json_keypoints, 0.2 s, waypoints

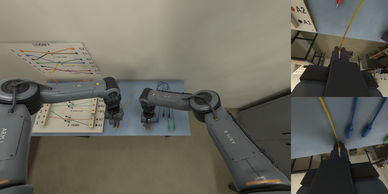R 323 -18 17, -50 1 -87, -3 -100 0, 11. L 325 177 117, -50 3 -87, -6 -100 0, 11. Base. Head 0 69. Camera 216 0 862, 36 0 -93, 0 -100 0
{"right": {"points": [382.9, -19.5, 121.4, 323.4, -2.5, 17.4, 322.5, -33.0, 17.4]}, "left": {"points": [384.8, 173.1, 220.6, 323.9, 162.0, 116.7, 325.8, 192.4, 116.7]}, "base": [0.0, 0.0, 0.000], "head": [0.000, 1.200]}

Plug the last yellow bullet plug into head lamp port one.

{"right": {"points": [383.0, -27.5, 155.0, 323.4, -16.1, 50.9, 323.0, -36.3, 50.9]}, "left": {"points": [375.6, 181.9, 238.8, 325.5, 170.1, 129.9, 328.8, 190.0, 128.1]}, "base": [0.0, -0.4, 0.000], "head": [0.002, 1.200]}
